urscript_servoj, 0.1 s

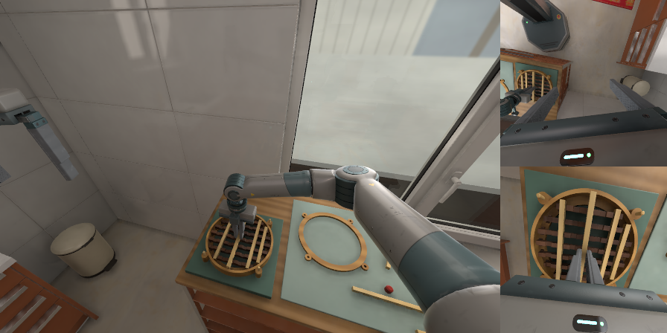R joints 76 14 -97 90 -104 80 98, 580 10 81, 0 0 -100, -33 -94 0, 11. L joints 128 67 -99 109 113 -110 45, 474 426 499, 0 0 -100, 0 100 0, 128. Torso joints 800. Base. Camera 143 -4 741, 80 -6 -59, -7 -100 0
servoj([1.3290, 0.2387, -1.7006, 1.5757, -1.8114, 1.3876, 1.7123]) # right
rq_move(233) # right
servoj([2.2400, 1.1732, -1.7251, 1.9025, 1.9754, -1.9198, 0.7817]) # left
rq_move(0) # left
set_torso([0.800])
set_base([0.000, 0.000, 0.0000])

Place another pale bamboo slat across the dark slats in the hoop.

servoj([1.3195, 0.2363, -1.7054, 1.5662, -1.8194, 1.3797, 1.7082]) # right
rq_move(255) # right
set_base([0.000, 0.000, 0.0001])
